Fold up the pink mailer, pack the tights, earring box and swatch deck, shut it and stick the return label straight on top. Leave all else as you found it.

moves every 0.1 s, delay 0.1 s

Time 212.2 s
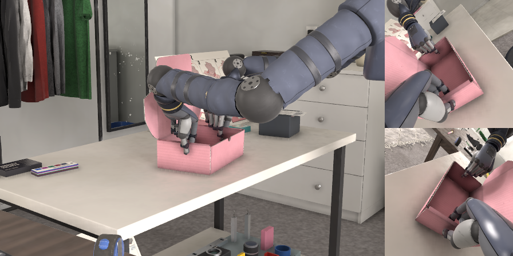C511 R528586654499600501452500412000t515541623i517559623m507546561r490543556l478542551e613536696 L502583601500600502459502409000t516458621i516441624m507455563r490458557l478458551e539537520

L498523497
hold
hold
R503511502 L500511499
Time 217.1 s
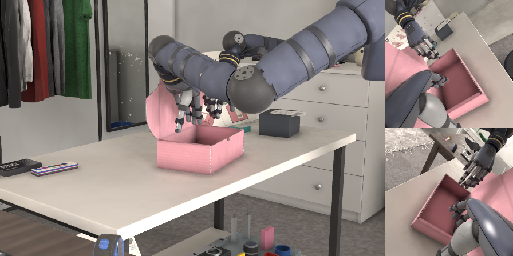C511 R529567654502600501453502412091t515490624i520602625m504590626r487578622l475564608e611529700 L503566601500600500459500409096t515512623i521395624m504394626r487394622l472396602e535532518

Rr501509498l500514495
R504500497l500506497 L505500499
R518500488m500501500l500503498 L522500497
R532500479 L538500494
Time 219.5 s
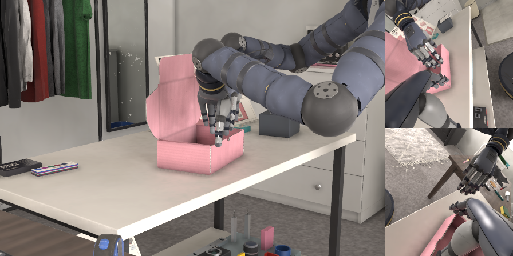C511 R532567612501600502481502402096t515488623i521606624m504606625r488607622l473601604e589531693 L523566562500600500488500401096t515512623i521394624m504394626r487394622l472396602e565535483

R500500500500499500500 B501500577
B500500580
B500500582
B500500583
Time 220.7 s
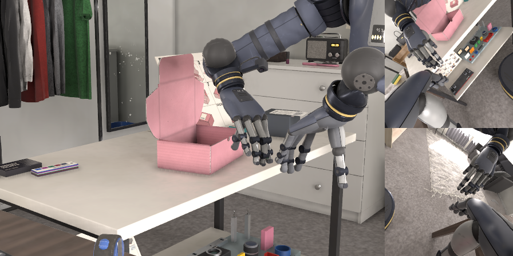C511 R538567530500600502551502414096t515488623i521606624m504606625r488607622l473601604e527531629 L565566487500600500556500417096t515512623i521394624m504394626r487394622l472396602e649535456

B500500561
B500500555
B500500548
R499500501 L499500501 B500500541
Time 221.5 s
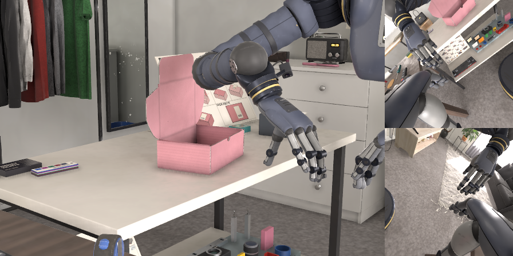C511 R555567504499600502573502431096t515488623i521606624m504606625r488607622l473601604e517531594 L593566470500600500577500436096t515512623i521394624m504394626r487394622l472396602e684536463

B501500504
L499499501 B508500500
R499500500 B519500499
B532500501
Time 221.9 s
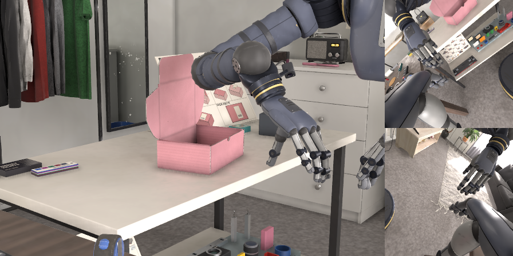C511 R555566502499600502573502432096t515488623i521606624m504606625r488607622l473601604e516531591 L593565468500600500577500437096t515512623i521394624m504394626r487394622l472396602e686536463

B543500503
B552500503
B558500502
B562500502
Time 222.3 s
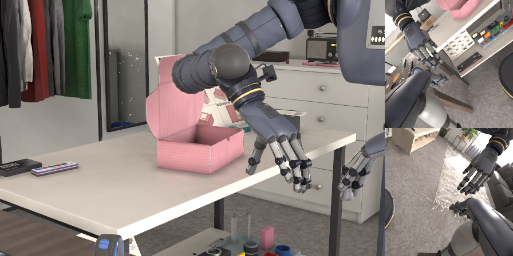C511 R543567486499600502573502432096t515488623i521606624m504606625r488607622l473601604e505531577 L581566452500600500578500437096t515512623i521394624m504394626r487394622l472396602e675536449

B564500502
B564500502
B561500501
B555500501
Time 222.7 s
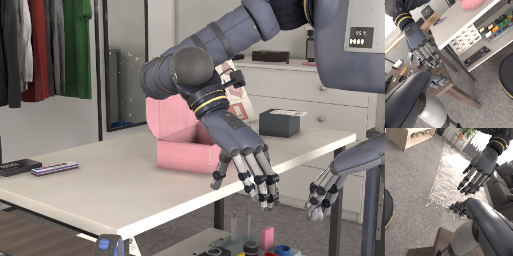C511 R525567464499600502573502432096t515488623i521606624m504606625r488607622l473601604e488531555 L564566430500600500578500437096t515512623i521394624m504394626r487394622l472396602e658536428

B547500501
B537500501
B526500500
B514500500
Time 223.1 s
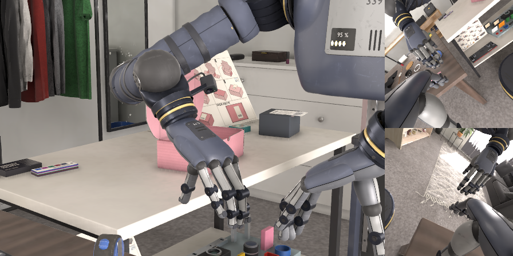C511 R514567449499600502573502432096t515488623i521606624m504606625r488607622l473601604e475531538 L552566415500600501578500437096t515512623i521394624m504394626r487394622l472396602e645536412

hold
hold
hold
hold
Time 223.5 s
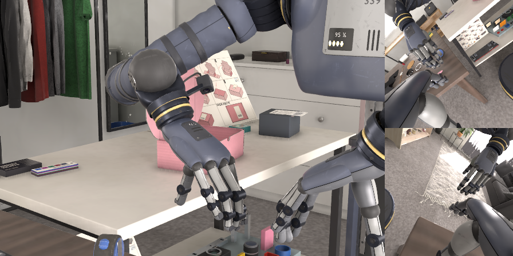C511 R513567447499600502574502432096t515488623i521606624m504606625r488607622l473601604e473531535 L552566414500600500578500438096t515512623i521394624m504394626r487394622l472396602e643536409

hold
hold
hold
hold
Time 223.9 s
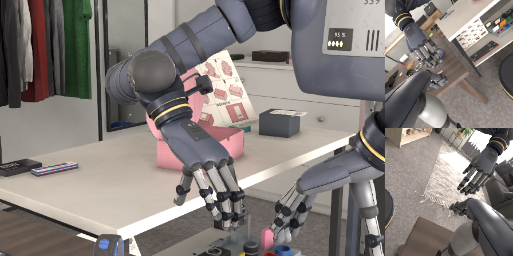C511 R513567447499600502573502432096t515488623i521606624m504606625r488607622l473601604e473531536 L551566414500600500578500437096t515512623i521394624m504394626r487394622l472396602e643536409

R490499515500508500500t500503501i500498501m500499500r500496500l499500500
R479498529500516500500t500515503i500492502m500496500
R474497535500519500500t500503501i500498501m500499500
R474496535500519500500i500499500m500497500
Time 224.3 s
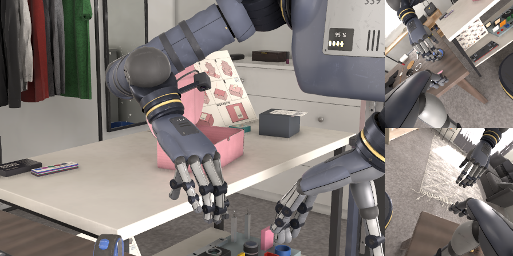C511 R507566455499600502562502422091t515496625i521601626m504604625r488603622l472600605e472529545 L551566414500600501578500437096t515512623i521394624m504394626r487394622l472396602e643536409

R475497535500519500500
R475497534500519500500
R475497534500518500500
R475497534500518500500
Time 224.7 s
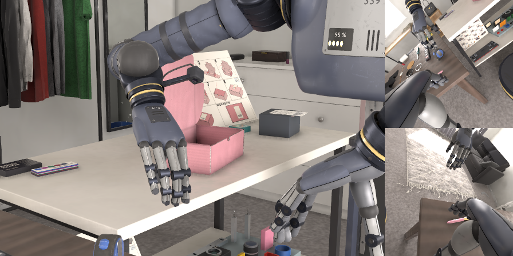C511 R496565470500600502537502407095t515492624i521602625m504602625r488603622l472599605e470522566 L551566414500600501578500437096t515512623i521394624m504394626r487394622l472396602e643536409

R475498534501519500500
R475497534501519500500
R475497534500519500500
R475497534500519500500
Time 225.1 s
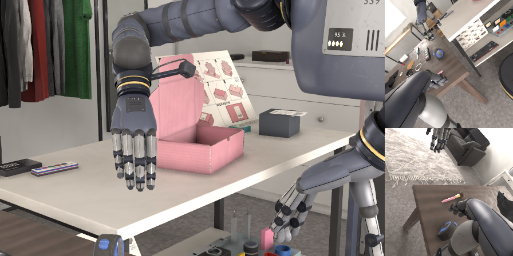C511 R486564483501600502513502401095t515492624i521602625m504602625r488603622l472599605e473507585 L551566414500600500578500437096t515512623i521394624m504394626r487394622l472396602e643536409

R475497535500519500500
R475497535500519500500
R475497534500518500500
R475498534501518500500
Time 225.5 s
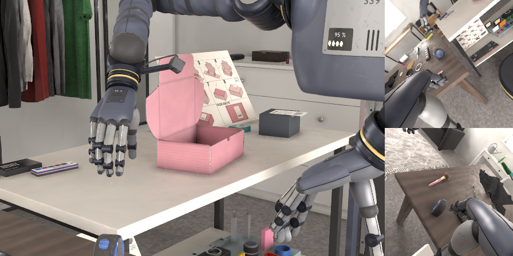C511 R474562500501600501481501402095t515492624i521602625m504602625r488603622l472599605e478484596 L551566414500600500578500437096t515512623i521394624m504394626r487394622l472396602e643536409

R475498534501519500500
R475497534500519500500
R475497535500519500500
R474498535500519500500
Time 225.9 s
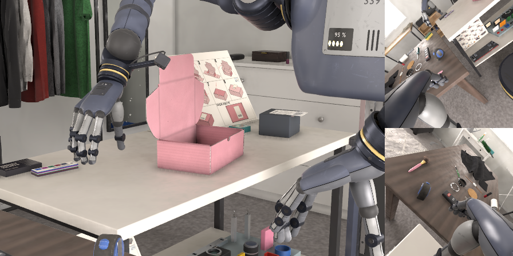C511 R463561515502600501454502411095t515492624i521602625m504602625r488603622l472599605e485468600 L551566414500600500578500437096t515512623i521394624m504394626r487394622l472396602e643536409

R474499534501519500500
R475499535501519500500
R475499535500519501500
R474499535500519501500
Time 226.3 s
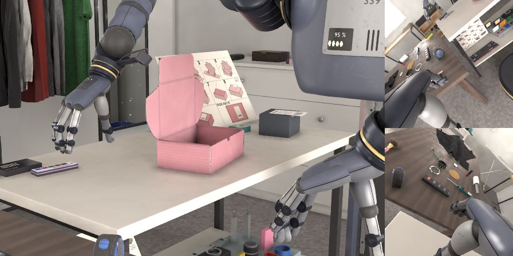C511 R452561530502600501431502428095t515492624i521602625m504602625r488603622l472599605e491462604 L551566414500600500578500437096t515512623i521394624m504394626r487394622l472396602e643536409

R475500534501519500500
R475500535501519500500
R474500535501519500500
R474500535500519501500
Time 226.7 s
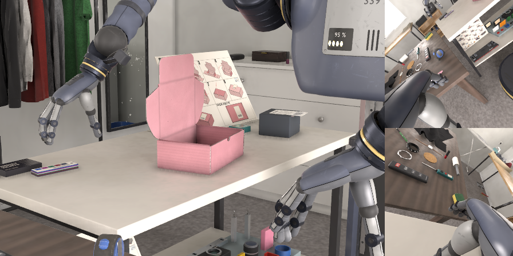C511 R442561543502600500415502447095t515492624i521602625m504602625r488603622l472599605e496461607 L551566414500600500578500437096t515512623i521394624m504394626r487394622l472396602e643536409

R475501535500519501500e505505506
R475501535501518500500e502505504
R474501535501518500500e499505501
R474501535501519501500e498504500
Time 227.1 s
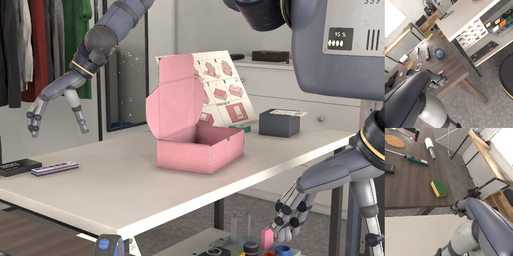C511 R431561559502600500404502473095t515492624i521602625m504602625r488603622l472599605e498462609 L551566414500600500578500437096t515512623i521394624m504394626r487394622l472396602e643535409

R475501534500519501500
R475501535500519501500
R474501535500519500500
R474500535501519500500
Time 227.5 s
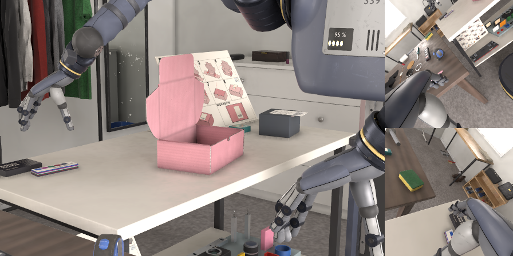C511 R418562576501600499400501505095t515492624i521602625m504602625r488603622l472599605e496464609 L551566414500600500578500437096t515512623i521394624m504394626r487394622l472396602e643536409

R474500535501519501500
R475501534501519501500
R475501535501519500500
R474500535500519500500
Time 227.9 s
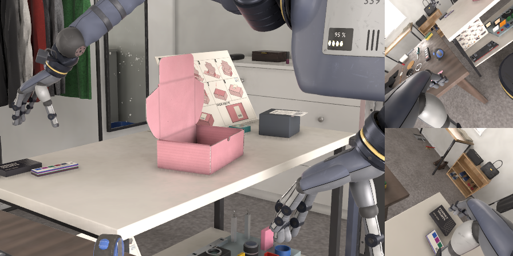C511 R408562589501600500405501530095t515492624i521602625m504602625r488603622l472599605e492467607 L551566414500600500578500437096t515512623i521394624m504394626r487394622l472396602e643536409

R474501535500518501500
R475503534501518501500
R476511533501518501500
R479523529501516501500
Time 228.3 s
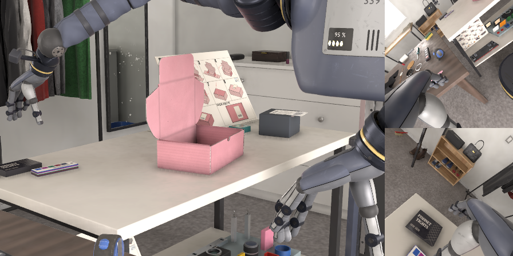C511 R395563606501600499419501558095t515492624i521602625m504602625r488603622l472599605e486474604 L551566414500600500578500437096t515512623i521394624m504394626r487394622l472396602e643536409

R487538518501510500500
R494546507
R499532501
R501511500501500501500
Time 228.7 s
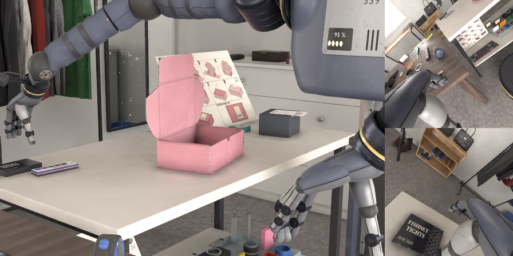C511 R391579612501600499427501568095t515492624i521602625m504602625r488603622l472599605e478488597 L551566414500600500578500437096t515512623i521394624m504394626r487394622l472396602e643536409

hold
hold
hold
hold
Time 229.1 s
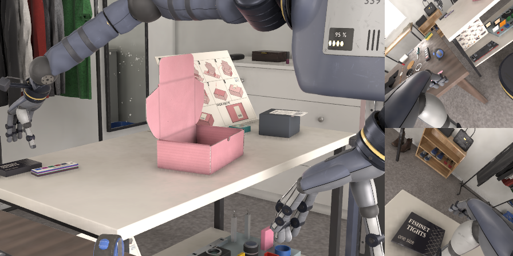C511 R391580613500600500427500568095t515492624i521602625m504602625r488603622l472599605e478489596 L551566414500600500578500437096t515512623i521394624m504394626r487394622l472396602e643536409

R499500499
R499500498
hold
hold
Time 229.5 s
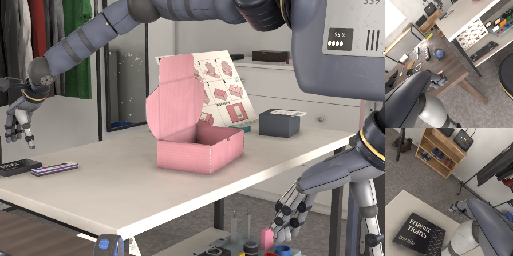C511 R390580612500600500427500568095t515492624i521602625m504602625r488603622l472599605e478490596 L551566414500600500578500437096t515512623i521394624m504394626r487394622l472396602e643536409

hold
R498509491500498500500t500501500i500498500r500496500l500499500
R497518481500496500500t500507501i500496501m500498500r500495500
R497523480500496500500t500504500i500496500m500495500l500499500
R497523486t500504500i500495500m500495500r499495500l499500500
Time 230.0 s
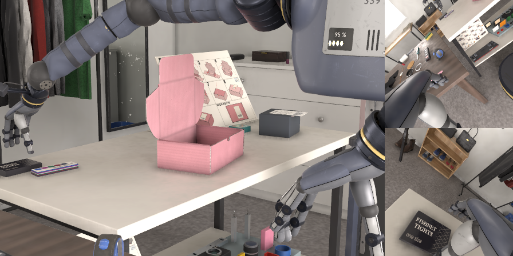C511 R390583609500600500425500566093t515493624i521600625m504602625r488601622l473597606e477493594 L551566414500600500578500437096t515512623i521394624m504394626r487394622l472396602e643536409

R499522493500499500500t500502499m500495500
R500520498t500502500i500499500m500499500
R500512500t500508501i500497501m500497500r500499500l500502499
Rt500501500i500499500m500498500
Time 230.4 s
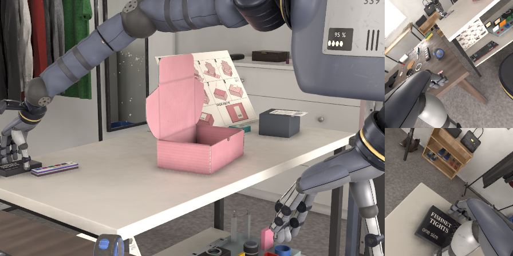C511 R389593604500600500423500564081t515499624i521595625m504596625r487595622l472594607e475500590 L551566414500600500578500437096t515512623i521394624m504394626r487394622l472396602e643536409

Rt500499500
Rt500500499i500499499m500496500r500496500l500495502
Rt500503500i500497500m500495500r500495500l499494502
Ri500495500m500495500r500495500
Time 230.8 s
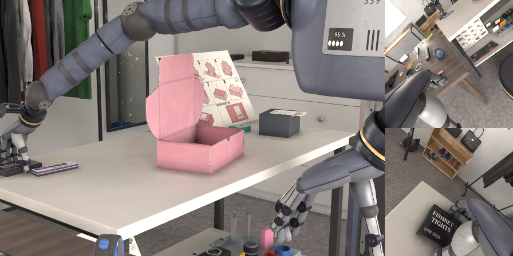C511 R389594604500600500423500564078t515501625i521593625m504594625r487594621l473592608e474501590 L551566414500600500578500437096t515512623i521394624m504394626r487394622l472396602e643536409

Rt500504500i500495500m500495500r500495500l500497500
Rt500504500i500496500m500495500r500495500l500497500
Ri500495500m500495500r500495500l500497499
Rt500498500i500495500m500501500r500499500l500496500
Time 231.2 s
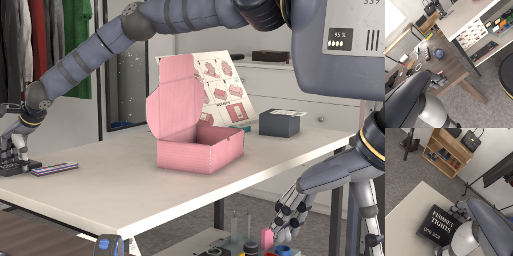C511 R389595604500600500423500564068t515505625i521588625m504588625r487587621l473585610e474501590 L551566414500600500578500437096t515512623i521394624m504394626r487394622l472396602e643536409

Rt500501500i501500500m500500499l500499500
Rt500509500i500499500m500498500r500499500l500501500
Rt500517500i500495500m500496500r500498500
Rt500519499i499492500m500495500
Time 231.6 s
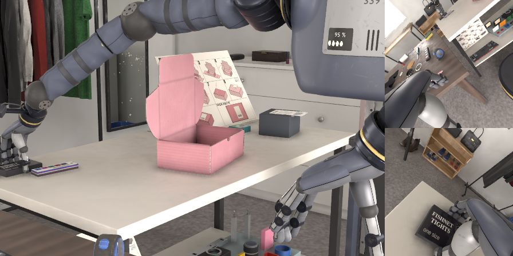C511 R389594604500600500423500564068t515503624i521586625m504587625r487586621l472583609e474501590 L551566414500600500578500437096t515512623i521394624m504394626r487394622l472396602e643536409

Ri500491500r501497500
Rt500518499i500490500m500493499l500499500
Rt500517499
Rr500497500
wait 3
R500498500
R500491500
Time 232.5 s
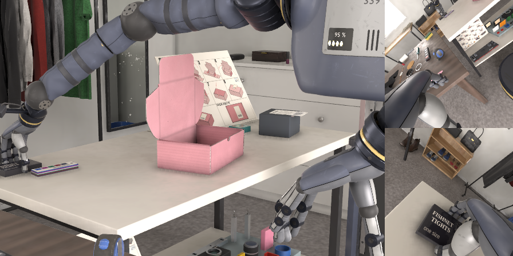C511 R389594604500600500423500564064t516507625i521586626m504586625r487586622l472583609e474501590 L551566414500600500578500437096t515512623i521394624m504394626r487394622l472396602e643536409

R500482500
R500472500
R501465499
R501461500
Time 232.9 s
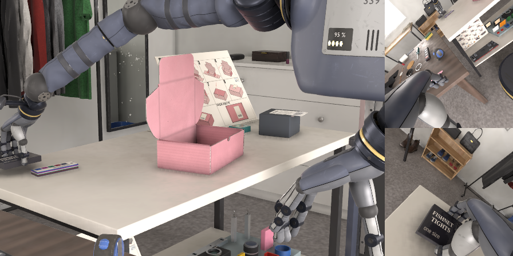C511 R389588604500600500423500564064t516507625i521586626m504586625r487586622l472583609e476495593 L551566414500600500578500437096t515512623i521394624m504394626r487394622l472396602e643536409

R500461500
R500461500
R500464500
R500478500
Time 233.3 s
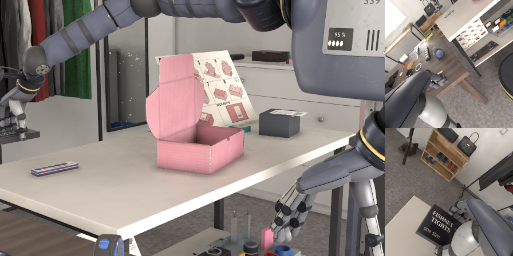C511 R389571604500600500423500564064t516507625i521586626m504586625r487586622l472583609e479485598 L551566414500600500578500437096t515512623i521394624m504394626r487394622l472396602e643536409

R501493500
R500500500
hold
R502497499
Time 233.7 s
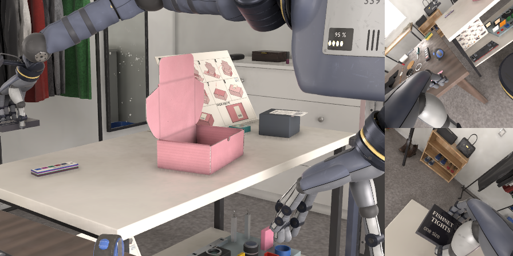C511 R389565604500600500423500564064t516507625i521586626m504586625r487586622l472583609e481483599 L551566414500600500578500437096t515512623i521394624m504394626r487394622l472396602e643536409

R513483495e512486511
R523468492
R529461490t499517499
R530461489
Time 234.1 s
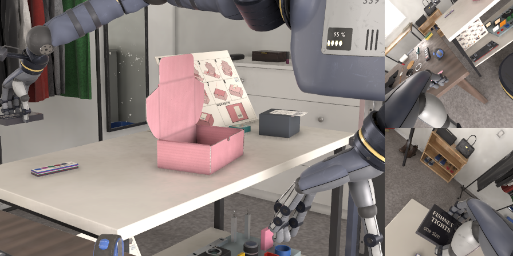C511 R394559602500600500423500564064t516507625i521586626m504586625r487586622l472583609e485477604 L551566414500600500578500437096t515512623i521394624m504394626r487394622l472396602e643535409

R529461488
R527464489
R517478493
R506492497
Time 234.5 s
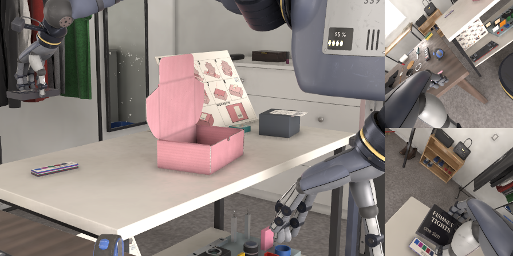C511 R406542598499600501423499564064t516507625i521586626m504586625r487586622l472583609e496465609 L551566414500600500578500437096t515512623i521394624m504394626r487394622l472396602e643535409

hold
hold
hold
B498500495
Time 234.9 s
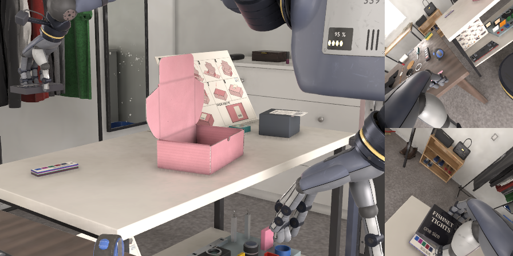C511 R407540597500600500423500564064t516507625i521586626m504586625r487586622l472583609e497464610 L551566414500600500578500437096t515512623i521394624m504394626r487394622l472396602e643535409

B495500487
B492500476
R501500503 L500499502 B489500466
B486501456
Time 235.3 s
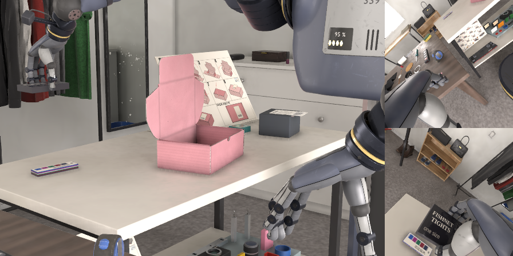C511 R411540605500600500426500567064t516507625i521586626m504586625r487586622l472583609e502464615 L548566417500600501576500435096t515512623i521394624m504394626r487394622l472396602e640535409

R502500502 B482501448
R502499502 L500499501 B480501442
B478501436
R501499501 B476502429
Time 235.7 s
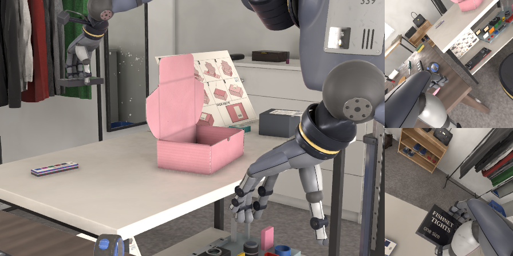C511 R431540638500600500436500577064t516507625i521586626m504586625r487586622l472583609e522463634 L537566432500600500565500424096t515512623i521394624m504394626r487394622l472396602e627535409

L500500500 B474502425
B473502423
B472502421
B472502419
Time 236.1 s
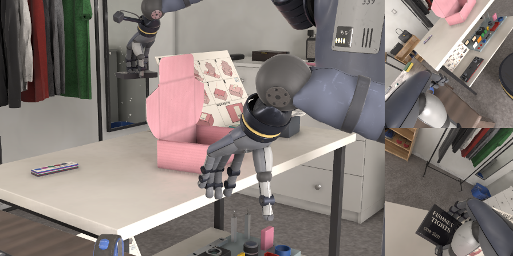C511 R468540681500600500455500589064t516507625i521586626m504586625r487586622l472583609e556463656 L526566455500600500547500412096t515512623i521394624m504394626r487394622l472396602e608535414

B472502420
R501499500 L500500500 B473502421
B474502424
R500499499 B475502429
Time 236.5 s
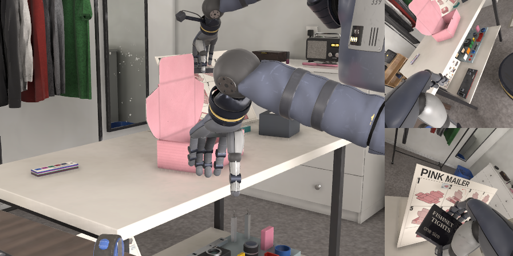C511 R519540716500600500478500598064t516507625i521586626m504586625r487586622l472583609e597463671 L520566484500600500524500403096t515512623i521394624m504394626r487394622l472396602e590535423

B477502435
B480502441
B482501448
B484501456
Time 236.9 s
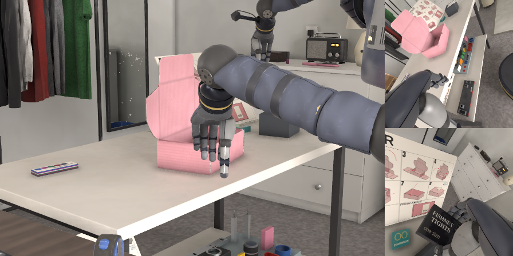C511 R561540734500600500496500600064t516507625i521586626m504586625r487586622l472583609e634463675 L520566505500600500506500400096t515512623i521394624m504394626r487394622l472396602e576536434

R498500499 L500500498 B487501464
B491501473
R498499499 B495501483
R497499499 L499501498 B498501492
